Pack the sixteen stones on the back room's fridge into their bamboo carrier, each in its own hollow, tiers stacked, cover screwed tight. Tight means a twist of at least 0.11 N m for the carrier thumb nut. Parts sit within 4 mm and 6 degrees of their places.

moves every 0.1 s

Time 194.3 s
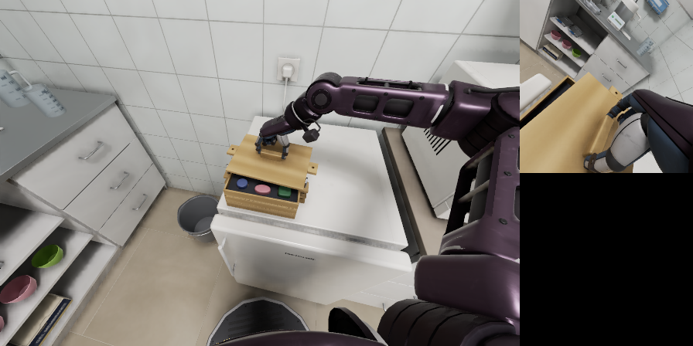C550 R506589341501600501404500527037t513506605i512573605m505538553r492535547l482535543e586539303

R489512486499493500500
R495506493
hold
Rt500523497i503476497r499501499
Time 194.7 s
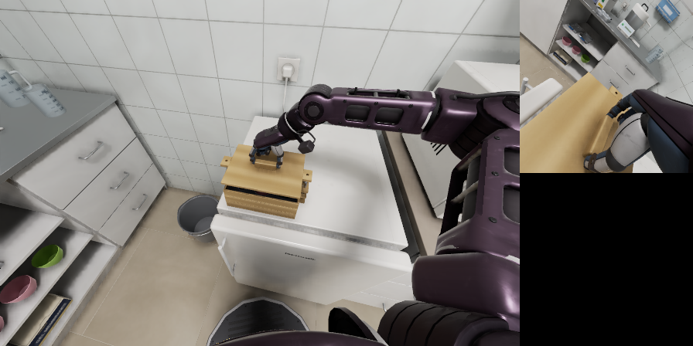C550 R504592337501600500402501521037t513506605i512573605m505538553r492535547l482535543e585540304

hold
hold
R499500499
R499501499500499500500
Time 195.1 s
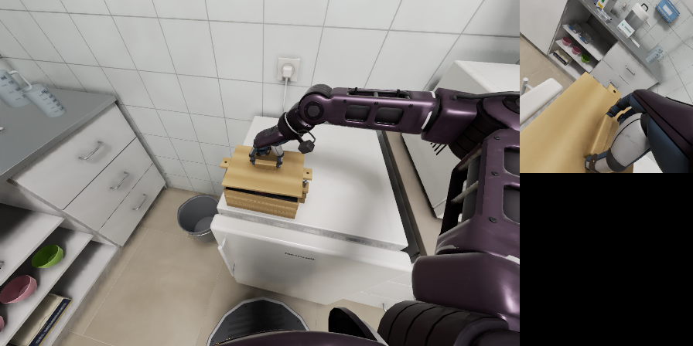C550 R504592337501600500402501521037t511506605i514573606m505538553r491536547l482535543e585540304

R499503499
R499504499
R499505499500500499500
R499504498t503523497
